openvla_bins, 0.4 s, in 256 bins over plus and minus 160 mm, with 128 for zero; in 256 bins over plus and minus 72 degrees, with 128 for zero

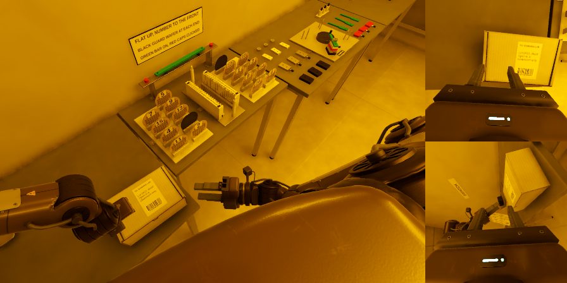R -39 155 645, -98 0 18, 13 67 73, 50. L -282 221 620, -21 29 93, 79 -52 34, 52. Base. Camera 797, 0 -55 -83

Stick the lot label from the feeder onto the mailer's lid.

128 128 128 128 128 128 117 103 137 112 128 128 128 162 128 128 128
